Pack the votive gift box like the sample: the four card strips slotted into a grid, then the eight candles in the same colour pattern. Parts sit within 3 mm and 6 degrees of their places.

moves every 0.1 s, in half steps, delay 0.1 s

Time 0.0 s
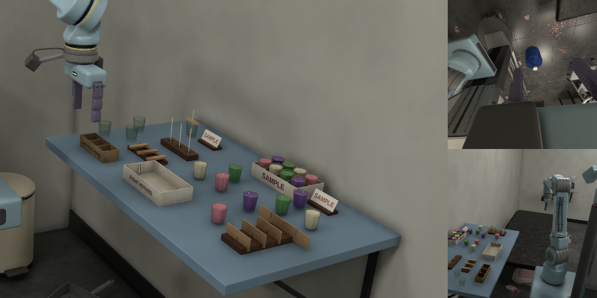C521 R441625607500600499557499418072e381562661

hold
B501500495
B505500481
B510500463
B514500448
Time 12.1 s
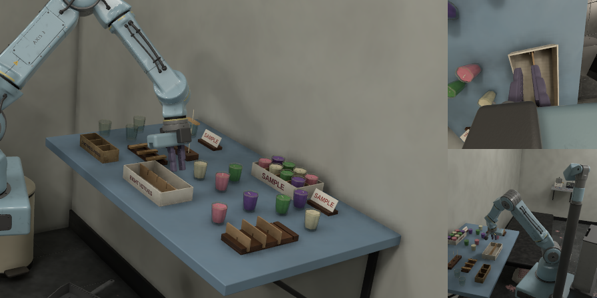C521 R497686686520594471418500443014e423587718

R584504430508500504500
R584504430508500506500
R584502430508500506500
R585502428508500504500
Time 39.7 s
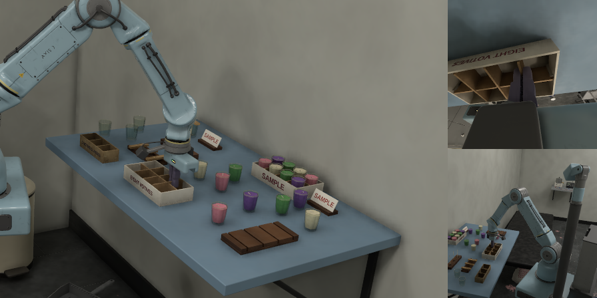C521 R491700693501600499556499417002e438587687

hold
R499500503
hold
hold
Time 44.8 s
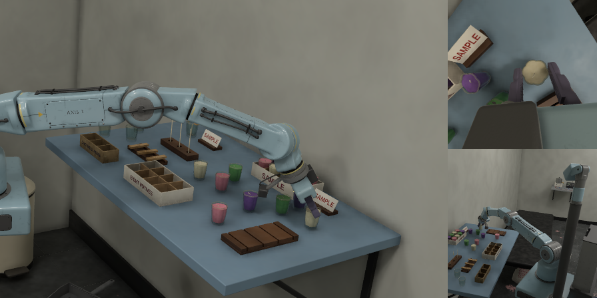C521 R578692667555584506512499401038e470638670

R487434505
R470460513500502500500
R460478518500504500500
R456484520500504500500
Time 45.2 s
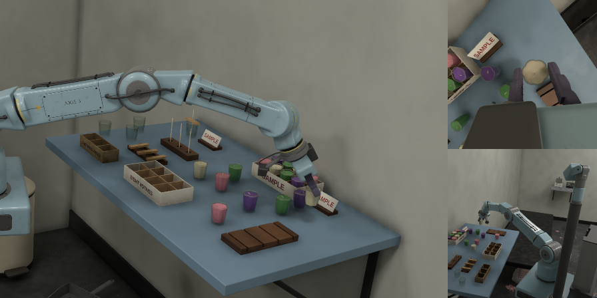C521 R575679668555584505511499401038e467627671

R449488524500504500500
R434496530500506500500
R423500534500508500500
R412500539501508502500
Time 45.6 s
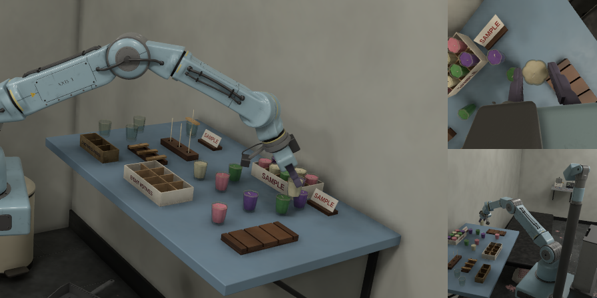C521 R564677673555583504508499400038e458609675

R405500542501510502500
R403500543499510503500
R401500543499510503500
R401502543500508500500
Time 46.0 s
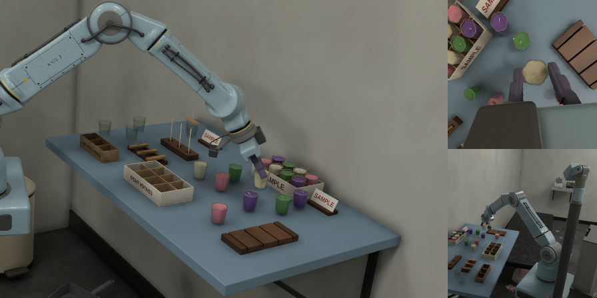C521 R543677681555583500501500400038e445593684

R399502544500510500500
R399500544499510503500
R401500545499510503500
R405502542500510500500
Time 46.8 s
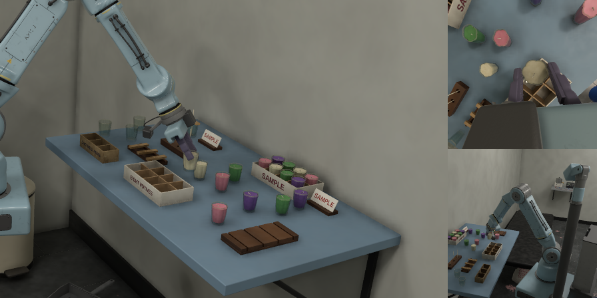C521 R500677699555583493487500401038e415576706

R467520516500504500500
R486520507
R494512502
hold
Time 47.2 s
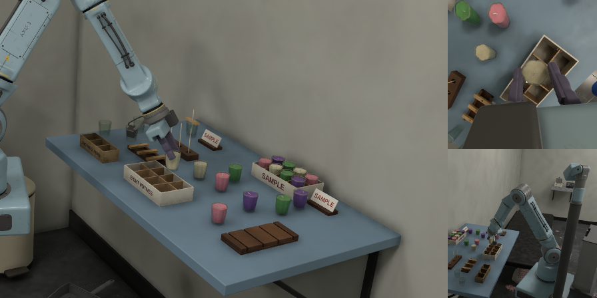C521 R491680703555583491483500401038e410576711

R500502500
hold
hold
hold
R503518501500502500500
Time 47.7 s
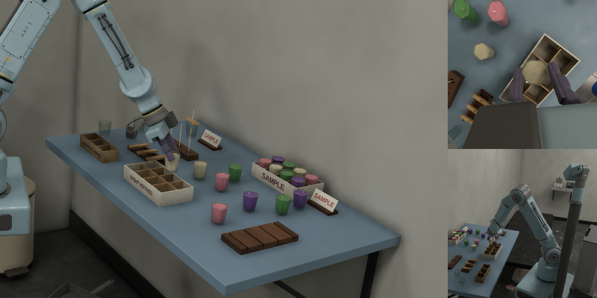C521 R491681703554583491484500401038e411576711

R503538501500504500500
R503550501
R498550501
R498538501
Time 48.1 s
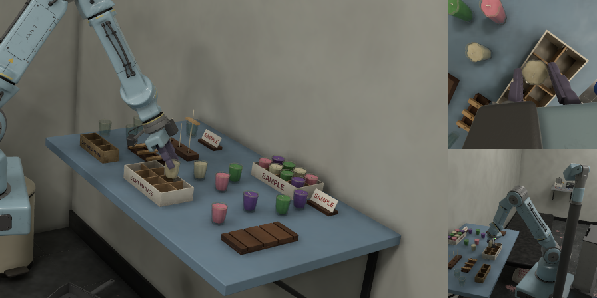C521 R491688703554583490482500402038e416580713

R500524500
R500512500
R500506500500502500510
R500502500500502500509
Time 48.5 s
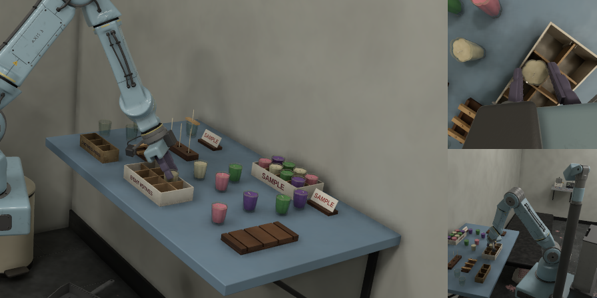C521 R491694703554583490482500402038e420583714

hold
hold
hold
hold
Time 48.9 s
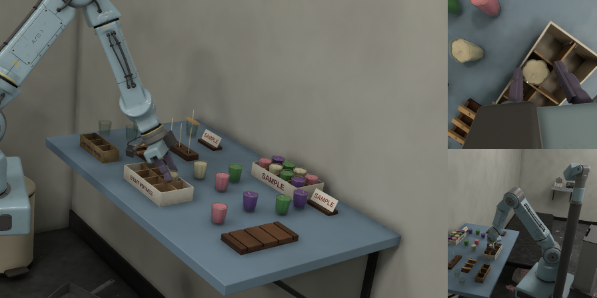C521 R491694703554583490481500402047e420583714

hold
R501480502
R507462502500498500500
R532458499501494502500
R565468492501488502500
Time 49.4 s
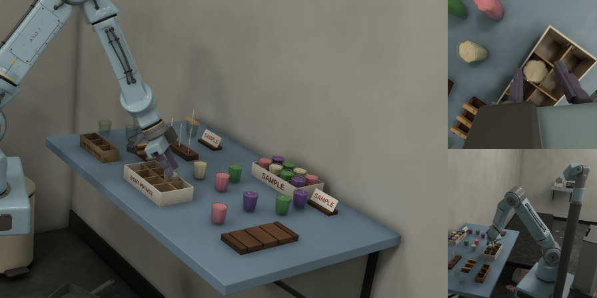C521 R492690704554583490482500402047e417581714

R590482490501484502500
R600494488501482504503
R608498487499482504500
R605498486499482504500
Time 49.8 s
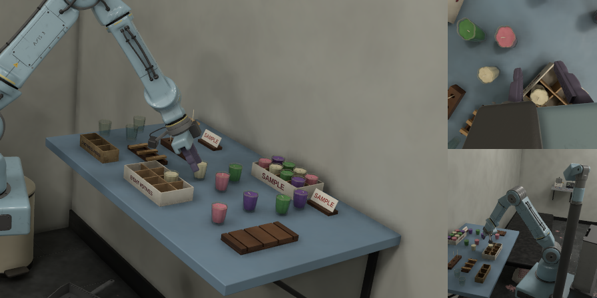C521 R509686702553585496493500400050e427583704

R602498489501480502500
R607500486501480502500
R610500487501482502500e566560460
R607500490501482502503e565568467
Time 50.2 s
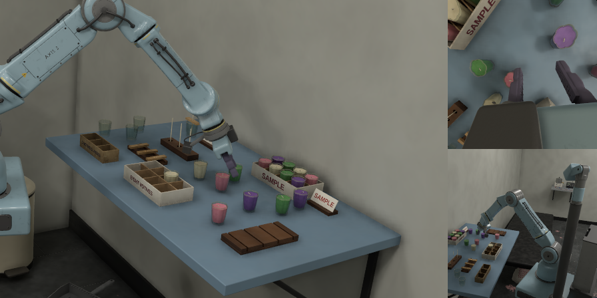C521 R532685699551586503507499400050e442592693

R597500491501482504503
R592500489499484503500
R582500492499486503500
R572502494501488502500
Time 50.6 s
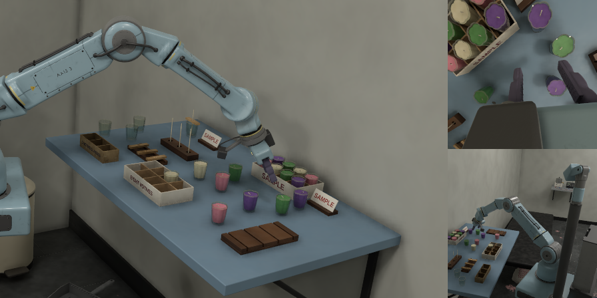C521 R554685697548587509519499402053e456607687

R565502492500488500500
R550510493500490500500
R533520497500494500500
R517518500
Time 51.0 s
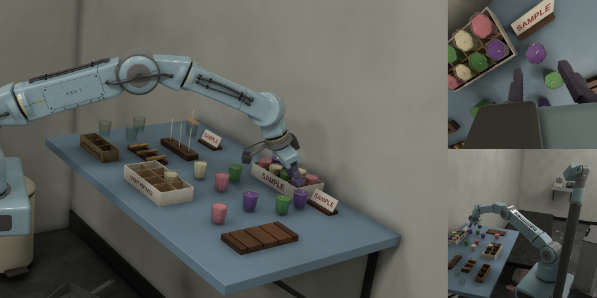C521 R568686696545588512528499404053e465625683

R504512501
R500504500
R500502500
hold
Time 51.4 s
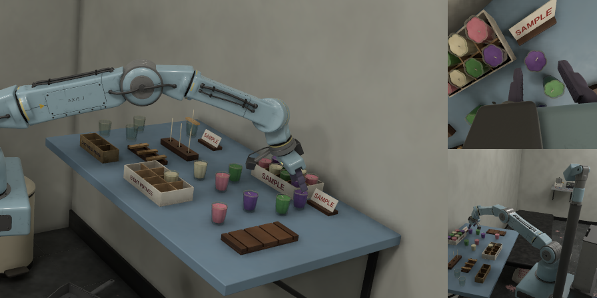C521 R570689696545588513529499404053e467629683

hold
hold
R505512502
R510524505500500500497
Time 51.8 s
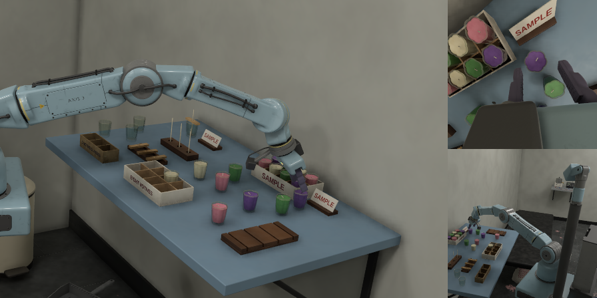C521 R570689696546588513529499404053e467629683

R512528504
R509522501500498500492
R509514497
R508512493
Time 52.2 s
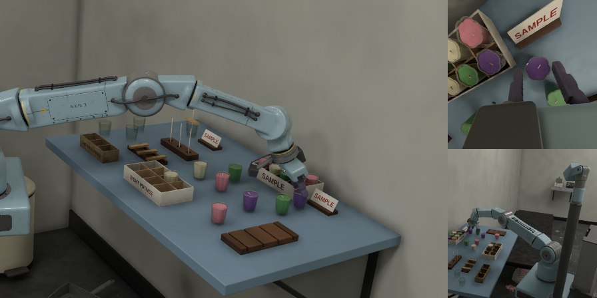C521 R572694697545588513530499405045e469636683

hold
hold
R500498500500500500460
R502500499500500500460
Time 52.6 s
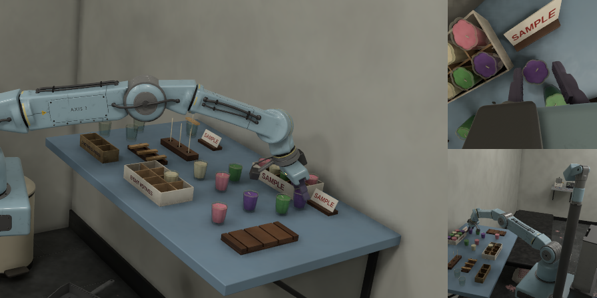C521 R573695696545588513530499404043e470639683

R502500499500500500461
R500500500
hold
hold
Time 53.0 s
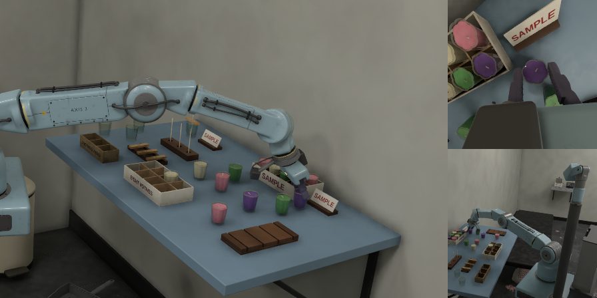C521 R573695696545588513530499404038e470640683

R500496500
R500478500
R497454499
R494430500
R491424503500502500500
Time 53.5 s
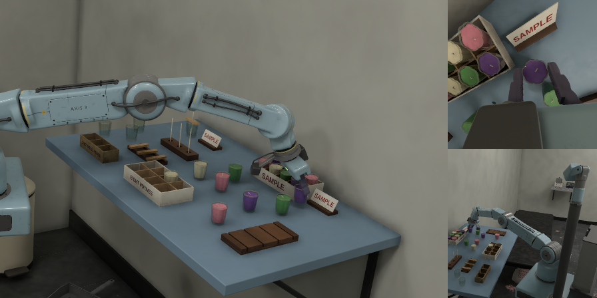C521 R573690696545588513530499404038e469637683

R477444508500504500500
R462472511500506500500
R454486514500506500500
R453488517500506500500
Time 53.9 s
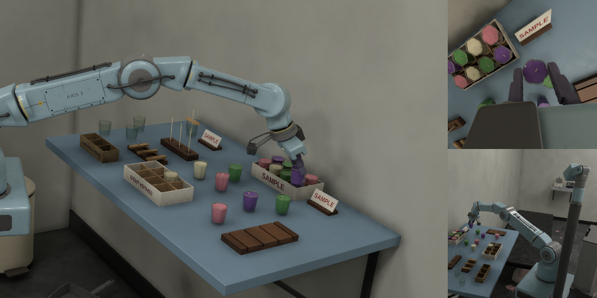C521 R568679697546588512527499404038e464623684

R441494519500508500500
R425498522500510500500
R410498527500512500500
R401500531499514503500
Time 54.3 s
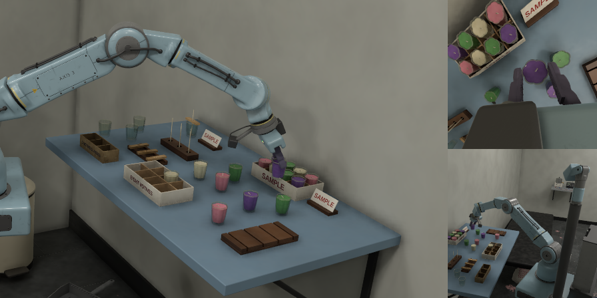C521 R555677701547588510521499402038e455606688

R394502531499516503500
R391500534501516502500
R394500531501514502500
R395502533498514501500
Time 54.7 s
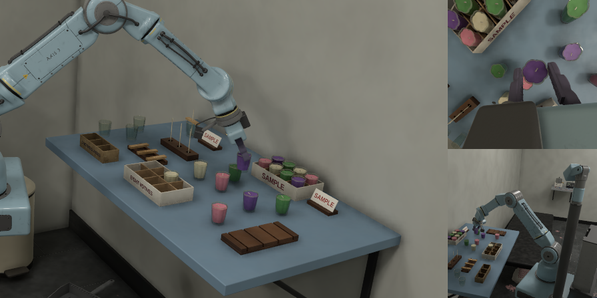C521 R533677707548588505510500400038e439590696

R391502534498514501500
R391500534498514501500
R396500530501516502500
R397500532501516502500
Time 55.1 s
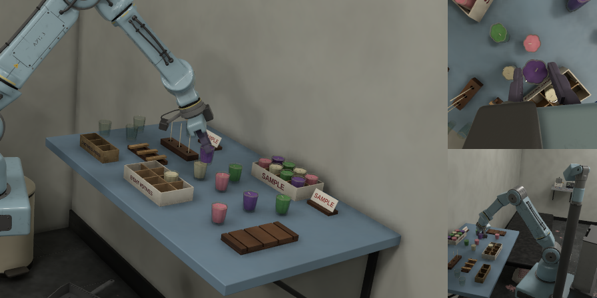C521 R509677714548588500499500400038e422581706

R401500531498514501500
R401502533498512501500
R414504528498512501500
R439512519498510501500
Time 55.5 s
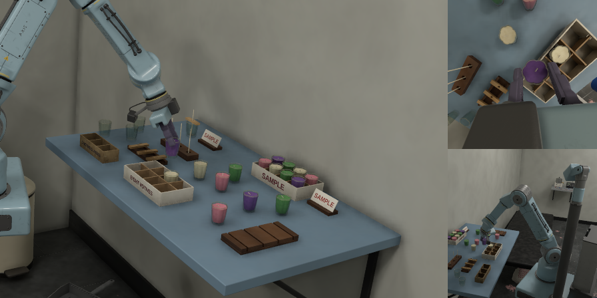C521 R487677720547588495488500401038e404576716

R460518514500506500500
R483518506
R496512501
hold
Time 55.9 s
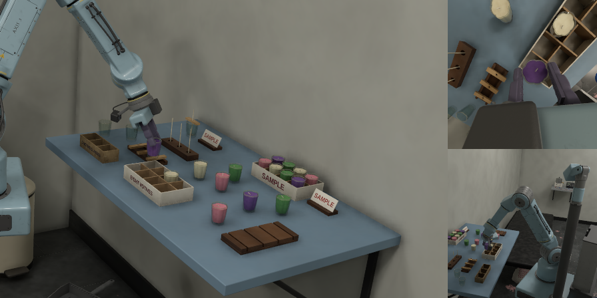C521 R477680723547588492483500401038e397576721

hold
R500500500
hold
hold
R500518500
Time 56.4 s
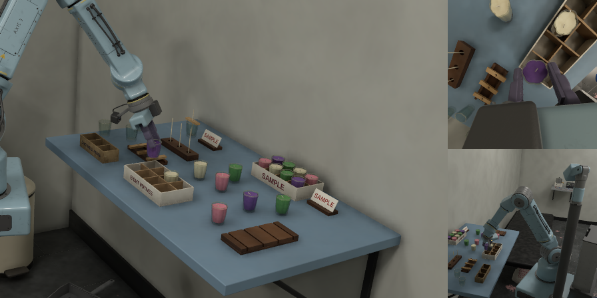C521 R477681723547588493483500401038e398577721

R502538499500502500500
R502548499
R500550500
R499538498
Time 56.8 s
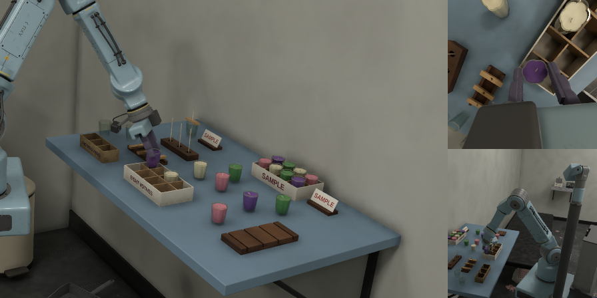C521 R478689723547588492483500402038e402580724

R500522500
R498510501
R500506500500500500510
R502502499500500500509
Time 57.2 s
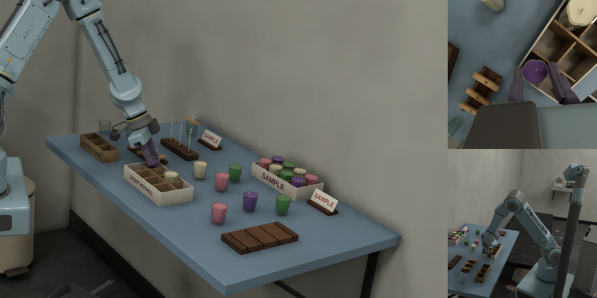C521 R477694723547588492483501402038e406583726

hold
hold
hold
hold
R501480502
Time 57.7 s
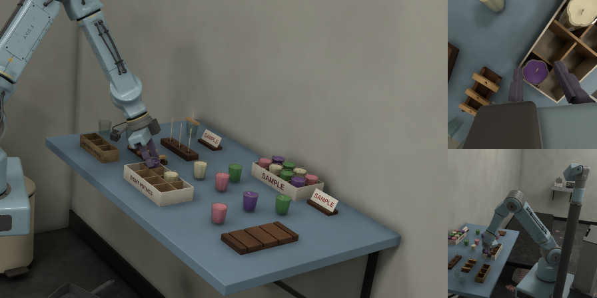C521 R478694723547588492483501402047e406583727

R504462501
R530458487501498502500
R558468473500498506500
R583482460501500508500
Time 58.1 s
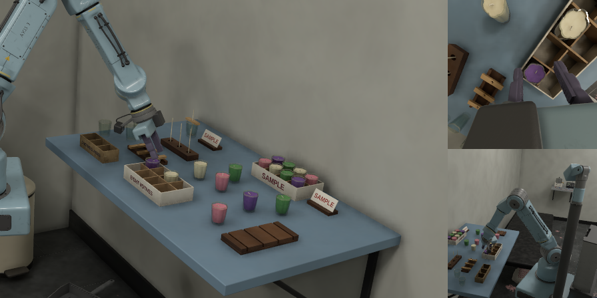C521 R482687721546588493483500401047e405580723

R593492457501498508503
R599498455503498508500
R595498456503498508500
R597500455501498508500
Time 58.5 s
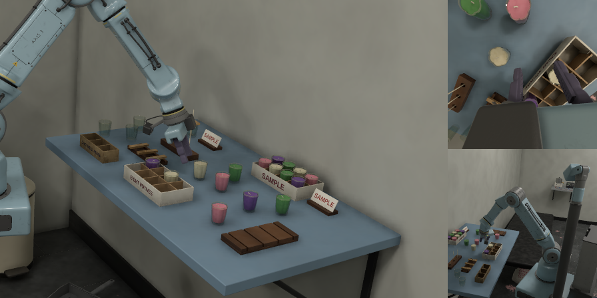C521 R502685712540591494484500401047e420582712

R597500455501498508500
R597498455503498508500
R598498453503498508503
R595500456503498508500
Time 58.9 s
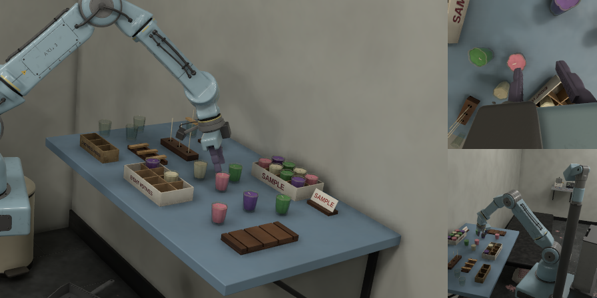C521 R524685703534594495486500401051e437590703

R594498459500498506500
R589498458500498506500
R584498462502498506500
R573498466501498504500
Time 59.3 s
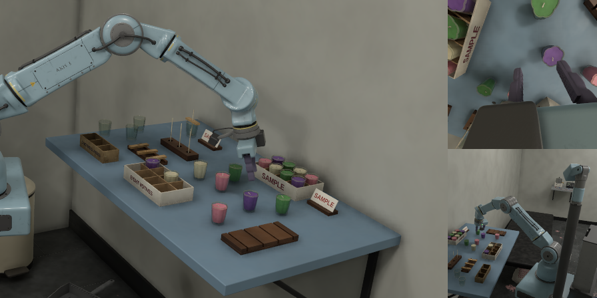C521 R544685694529596496487499401051e452604695

R563498469501498504500
R555500476501500504500
R548506479501500502500
R535518484501500502500
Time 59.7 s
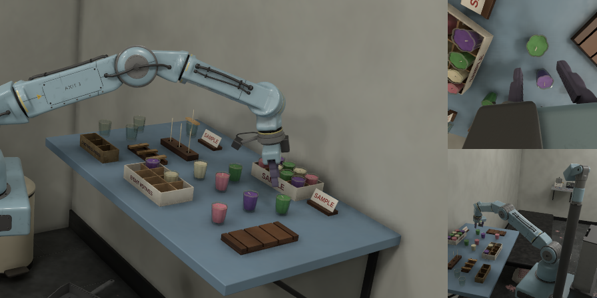C521 R557685688525597496488499401051e463621688

R518518491
R509514497500500500500
R503506501
hold
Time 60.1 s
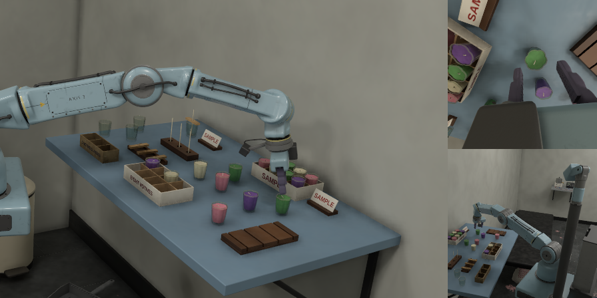C521 R561688686524597496488499401051e467632685

hold
hold
hold
R504514499
R506526498
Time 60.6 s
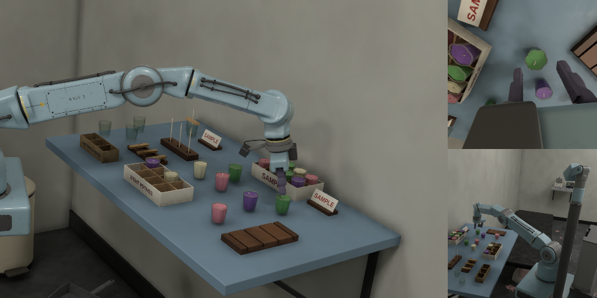C521 R561688686525597496488499401051e467632686

R508530497500502500500
R506524498500502500494
R504518494
R501510491
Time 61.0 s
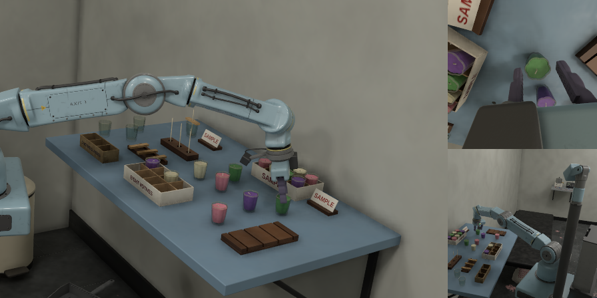C521 R563695685524597496488499401047e469637685

R500504494
hold
hold
R500500500500500500460
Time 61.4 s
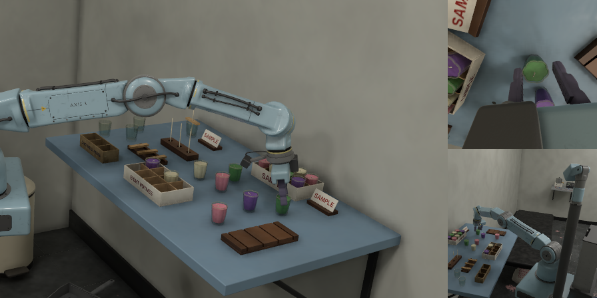C521 R563695684524597496488499401045e469638684

R500500500500500500460
R500500500500500500460
R500500500500500500490
R500500500500500500490
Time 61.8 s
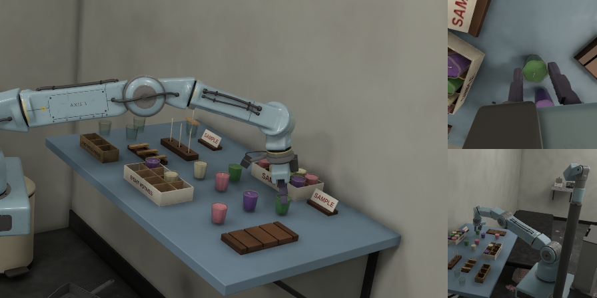C521 R563695684524597496488499401038e469638684

R500500500500500500490
R500498500
R498480501
R497456499
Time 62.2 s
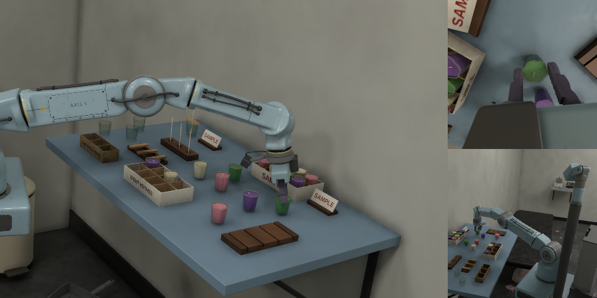C521 R563695684524597496488499401038e469638684

R494432500
R489426500
R476446504
R464470506
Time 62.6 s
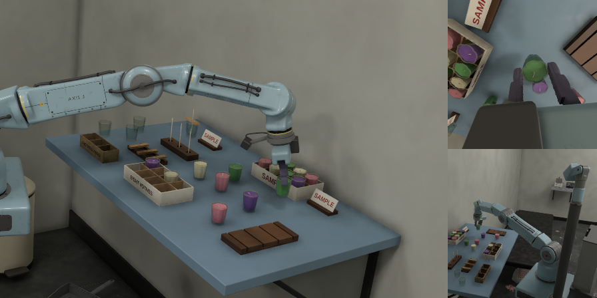C521 R561681684525597496487499401038e467631684

R457484509
R452488508
R440492510500502500500
R424496514
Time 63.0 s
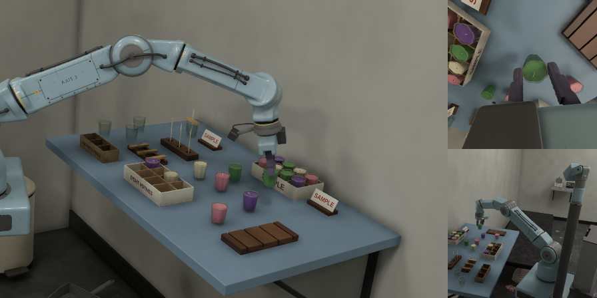C521 R551678686525597496487499401038e460614687

R416498515
R406500516
R396500518499502503500
R393500516
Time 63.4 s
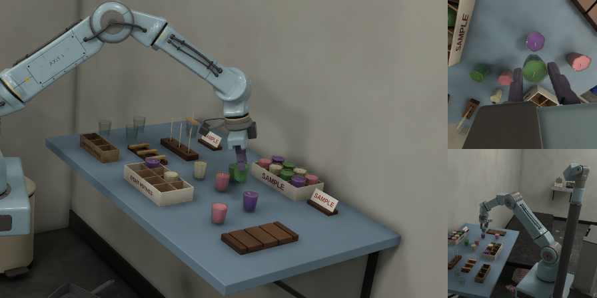C521 R531678689525597496487500401038e447596691

R395500516500502500500
R395500516500502500500
R394500518
R392500519499502503500
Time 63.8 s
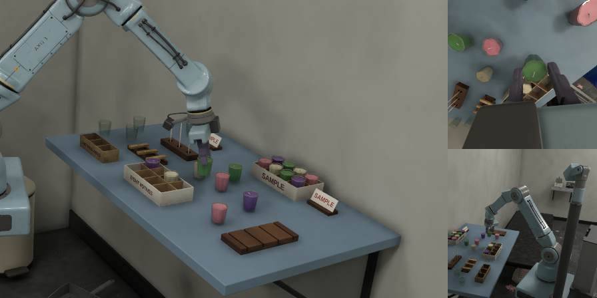C521 R508678692525597496485500401038e431582693

R395500516
R402500516
R420504513
R446514508
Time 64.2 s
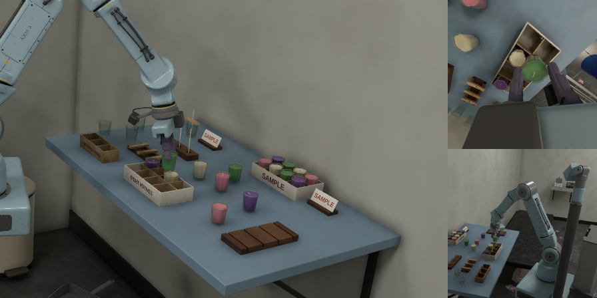C521 R486678695525597496484500401038e416573694

R470520504500502500500
R488516502
R498508501
R502504499
